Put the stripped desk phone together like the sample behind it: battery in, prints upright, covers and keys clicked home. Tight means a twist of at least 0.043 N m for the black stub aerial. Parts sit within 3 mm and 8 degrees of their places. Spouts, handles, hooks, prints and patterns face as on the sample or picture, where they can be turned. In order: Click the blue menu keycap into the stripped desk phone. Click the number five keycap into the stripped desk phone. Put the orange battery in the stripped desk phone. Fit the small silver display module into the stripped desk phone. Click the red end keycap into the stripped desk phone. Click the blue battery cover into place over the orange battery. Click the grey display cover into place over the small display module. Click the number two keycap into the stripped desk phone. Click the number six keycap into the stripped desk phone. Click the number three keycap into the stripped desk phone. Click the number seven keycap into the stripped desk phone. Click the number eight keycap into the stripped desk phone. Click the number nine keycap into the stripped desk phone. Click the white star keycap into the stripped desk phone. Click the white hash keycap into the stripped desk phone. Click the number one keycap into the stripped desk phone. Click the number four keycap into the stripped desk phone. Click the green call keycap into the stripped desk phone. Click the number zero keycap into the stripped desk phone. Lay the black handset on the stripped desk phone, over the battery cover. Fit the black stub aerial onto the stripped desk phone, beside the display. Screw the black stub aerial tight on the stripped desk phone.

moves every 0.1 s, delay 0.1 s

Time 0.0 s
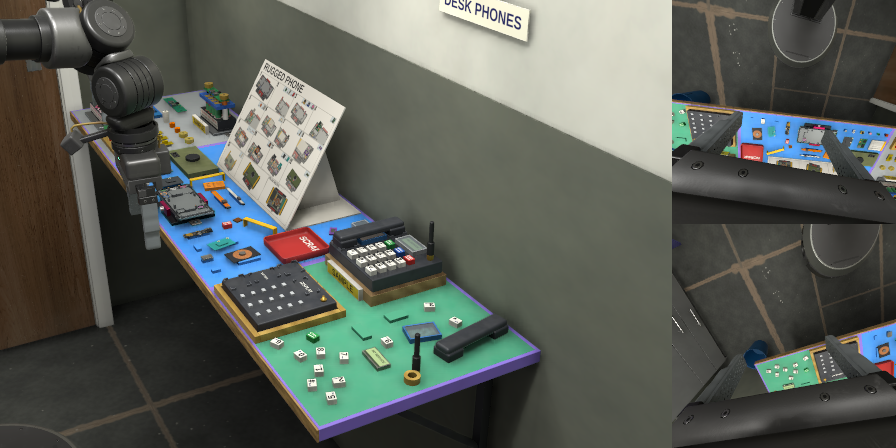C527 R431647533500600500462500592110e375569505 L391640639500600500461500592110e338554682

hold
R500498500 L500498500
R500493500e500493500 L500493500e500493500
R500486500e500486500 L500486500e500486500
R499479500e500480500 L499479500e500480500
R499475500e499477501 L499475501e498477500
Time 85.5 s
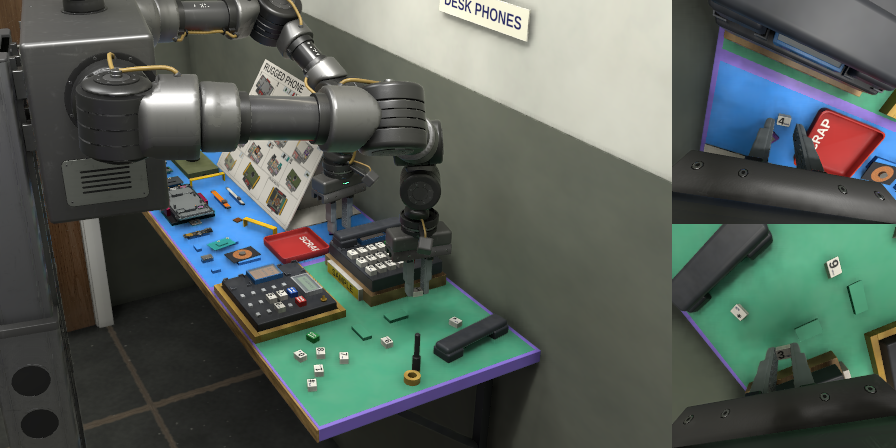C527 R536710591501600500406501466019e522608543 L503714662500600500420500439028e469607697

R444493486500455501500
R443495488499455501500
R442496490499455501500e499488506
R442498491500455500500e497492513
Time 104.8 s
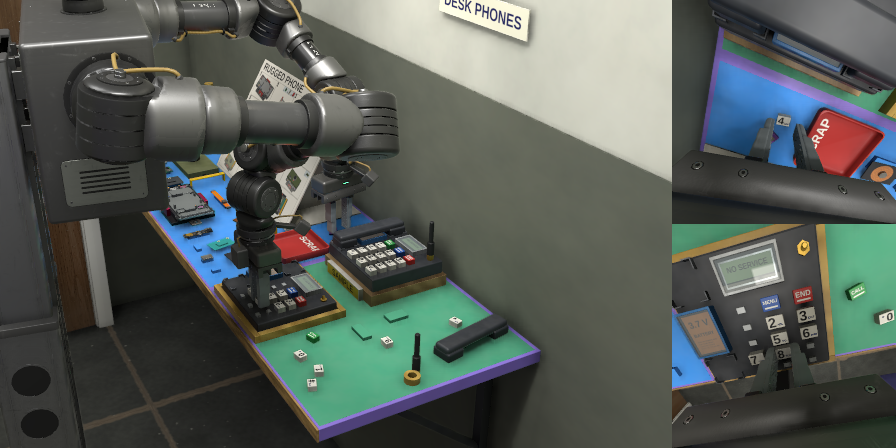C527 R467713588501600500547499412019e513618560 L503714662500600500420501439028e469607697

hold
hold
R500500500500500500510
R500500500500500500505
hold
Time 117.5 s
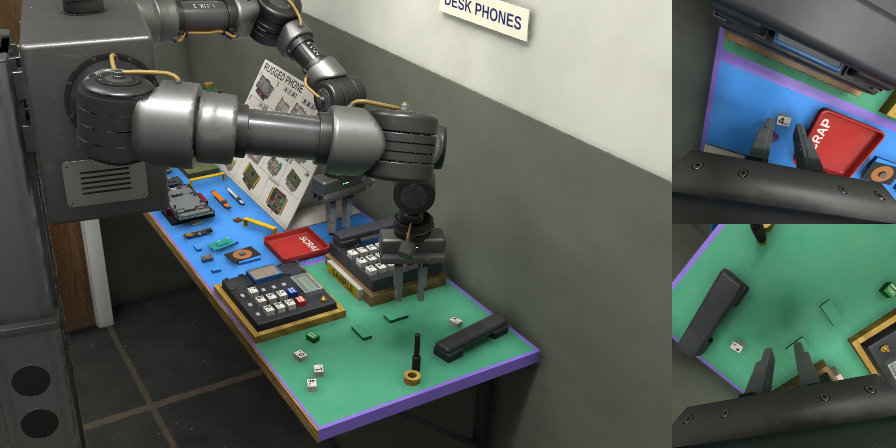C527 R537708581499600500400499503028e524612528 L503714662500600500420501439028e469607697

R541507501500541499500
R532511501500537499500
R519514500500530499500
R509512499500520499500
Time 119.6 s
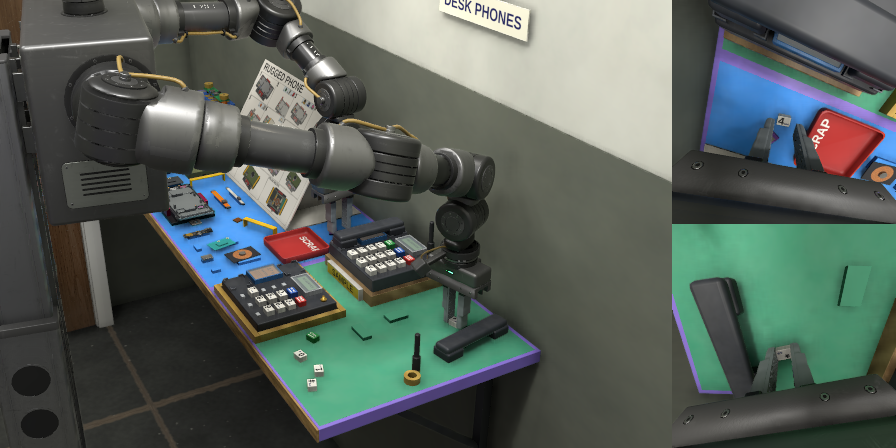C527 R556721581500600500431500572019e519625541 L503714662500600500420501439028e469607697

R500488500500499500500
R499484500500492500500
R497484500500483501500
R492482501500470501500e505480490
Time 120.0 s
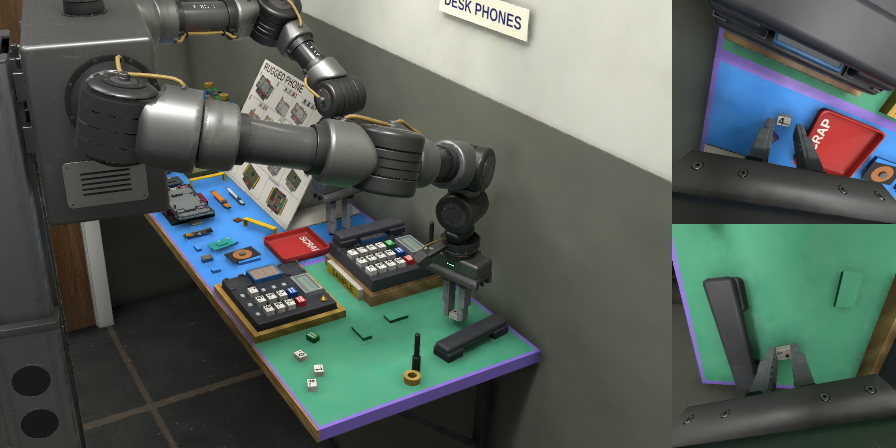C527 R556715581500600500423500564019e521621538 L503714662500600500420501439028e469607697

R485483502500461500500e507478488
R479486502500457500500
R476490502500457500500
R475493503500457501500
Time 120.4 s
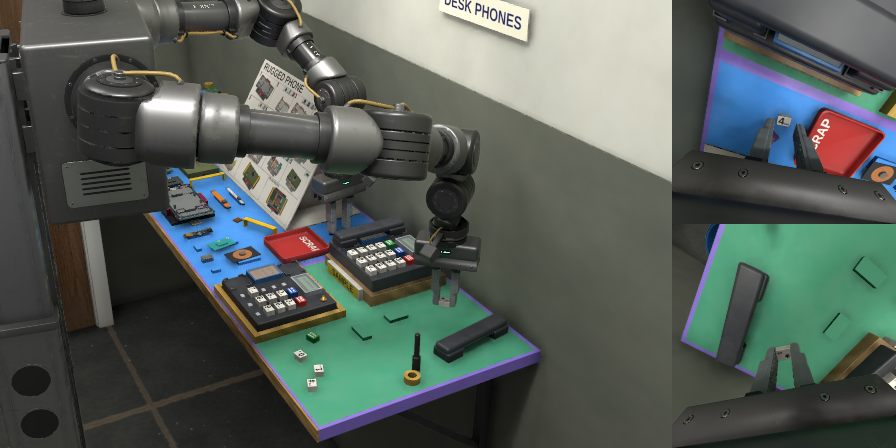C527 R549710582500600500402500520019e523615535 L503714662500600500420501439028e469607697

R474495504500457501500
R474497504500457500500
R474497504500456500500e501486499
R473498503500456500500e501486502
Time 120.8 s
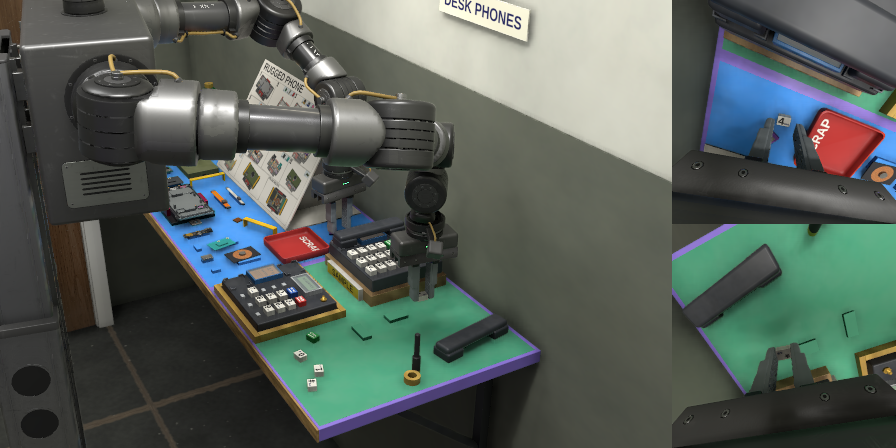C527 R539708583500600500409500459019e524610532 L503714662500600500420500439028e469607697

R474498503500457500500e501488505
R473499503500456500500e500489504
R474498504500456500500
R473498504500457501500
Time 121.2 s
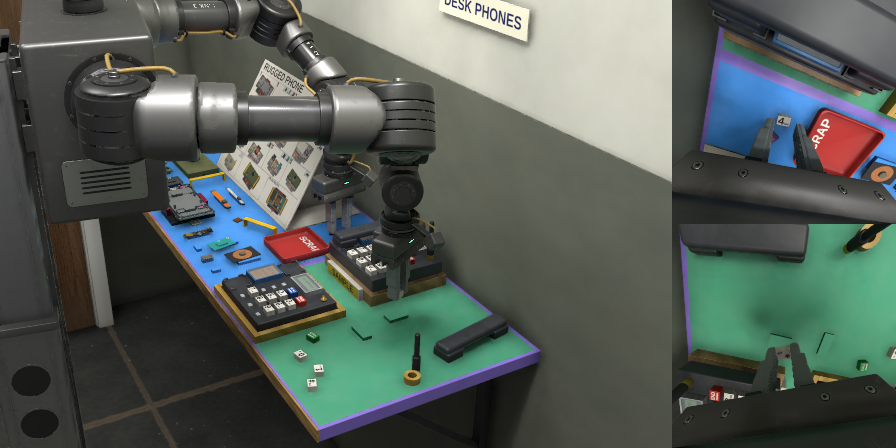C527 R528707585501600500450501414019e524605533 L503714662500600500420501439028e469607697

R473499503499457500500
R474499504500456500500
R473499504500456500500
R474499503500457501500e498490513
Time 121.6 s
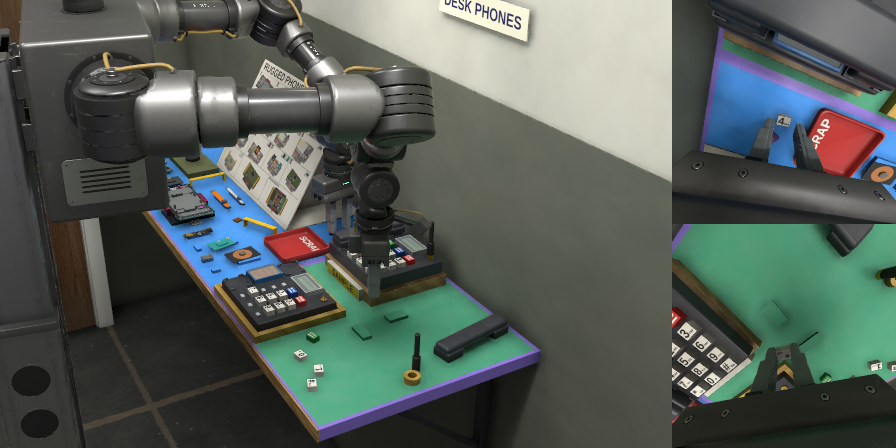C527 R517707586500600500509500400019e524601537 L503714662500600500420501439028e469607696

R474499503500457501500e497488515
R473499503500456500500e497495513
R473499504500456500500e498504510
R473500504500456500500
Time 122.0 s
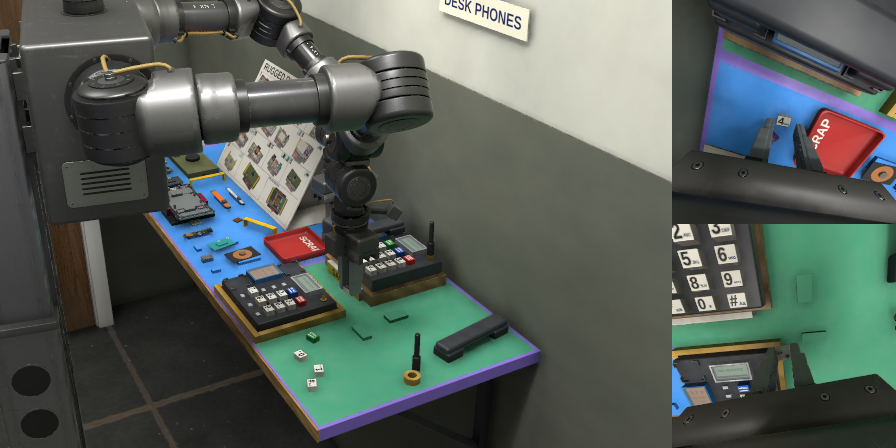C527 R506707587500600500565500424019e522598542 L503714662500600500420500439028e469607697

R474500503500457500500
R473500503500456500500
R474499504500456500500
R474500504500457500500
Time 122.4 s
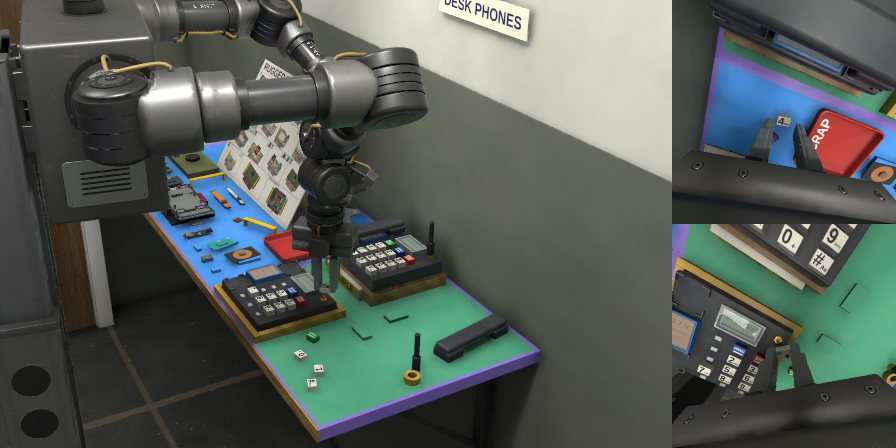C527 R495707589500600500597500476019e521598547 L503714662500600500420501439028e469607697

R474500503500457500500
R473500503500456501500e490495524
R473500504500456501500e490498524
R474501503500456500500e493507517
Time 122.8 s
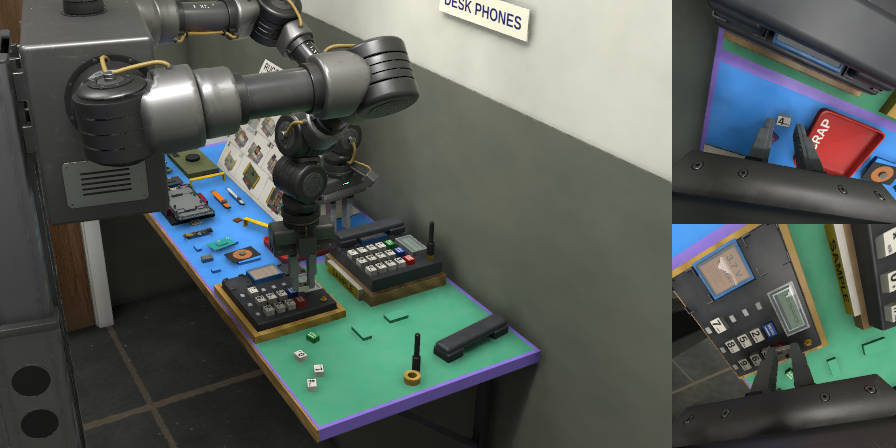C527 R485707590500600500593500537019e518597556 L503714662500600500420501439028e469607697

R474500504500456500500e494510514
R474501503500456500500e492511516 Le500501500
R474500504500457500500e492512515
R473502503500457500500e492516514
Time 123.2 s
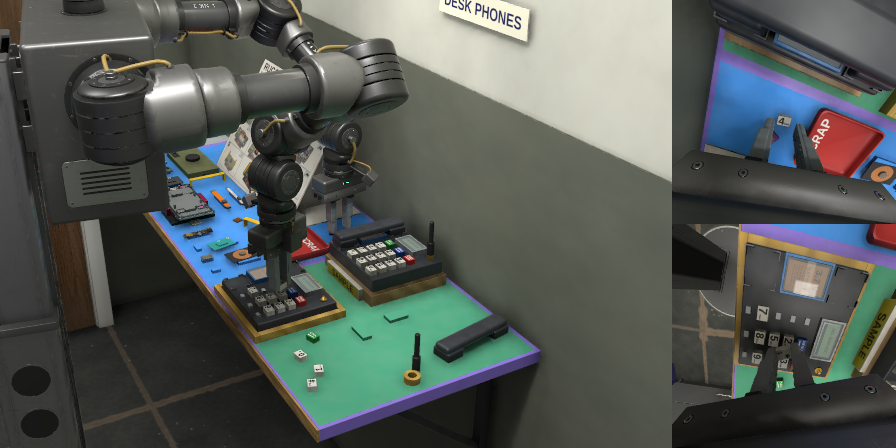C527 R474707591500600500554500584019e514599563 L503714662500600500420501439028e469607697

R473501503500456500500e490519514
R474502503499456500500e491524512
R476501504500459500500e491521511
R484502502500474500500
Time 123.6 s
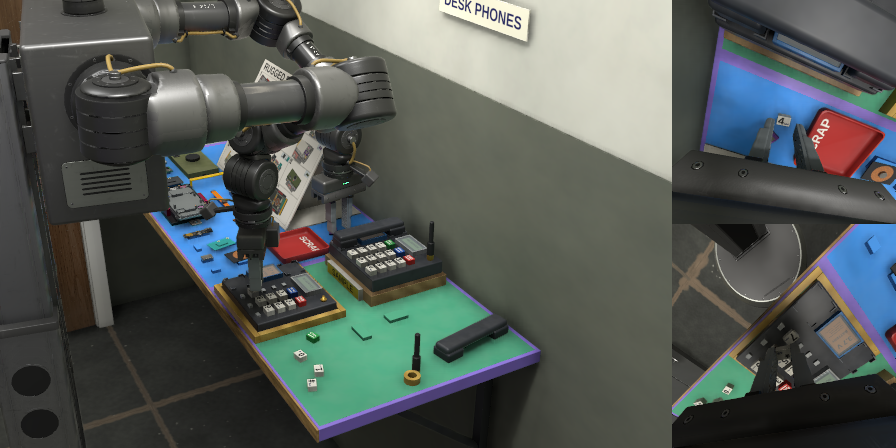C527 R463707593500600500496500600019e511607568 L503714662500600500420501439028e469607697

R494501500500490500500
R499500500500498500500
hold
hold
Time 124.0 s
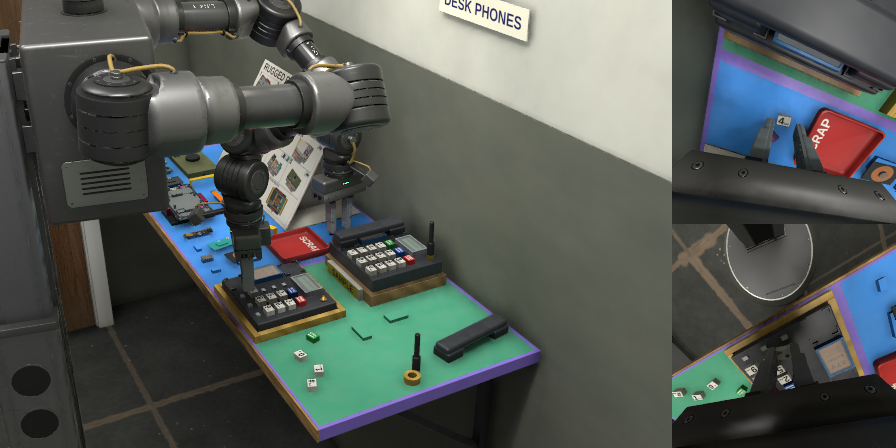C527 R461708593500600500480500598019e509610570 L503714662500600500420501439028e469607697

R495502500500487500500
R490504501500476500500
R491505501500477500500
R496504501500486500500
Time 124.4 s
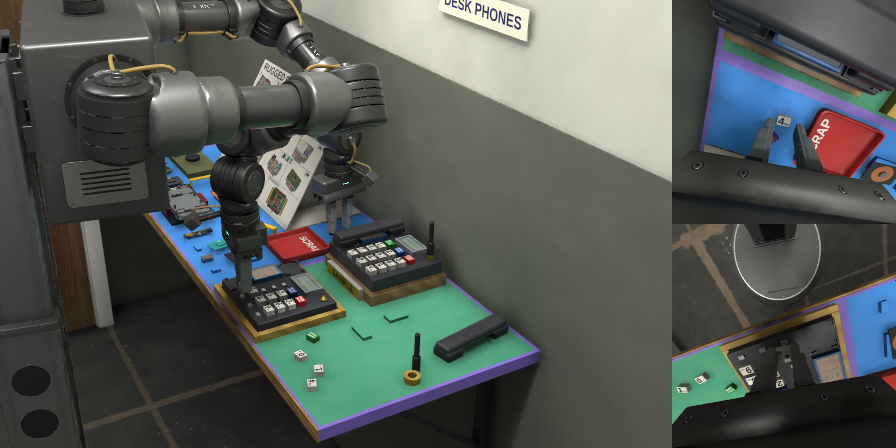C527 R458709593500600500457500590019e507611573 L503714662500600500420501439028e469607697

R500502500500494500500
hold
R500500499
hold
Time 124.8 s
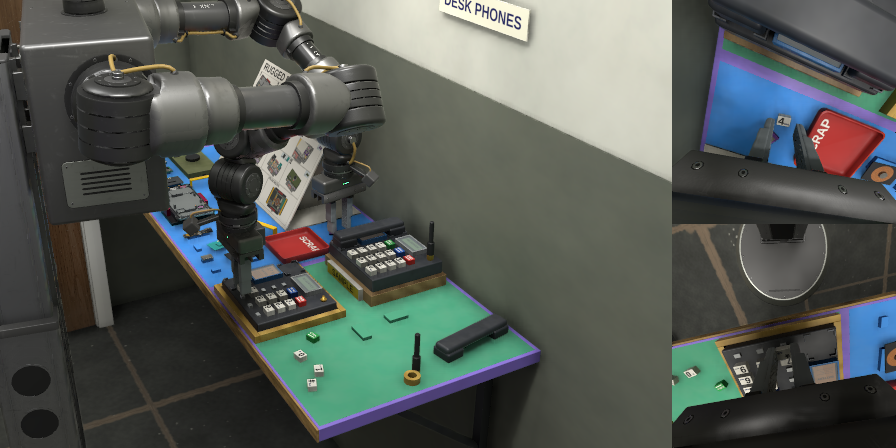C527 R458710593500600500452500588019e507611573 L503714662500600500420501439028e469607697

hold
R500503500
R499507499
R499508499
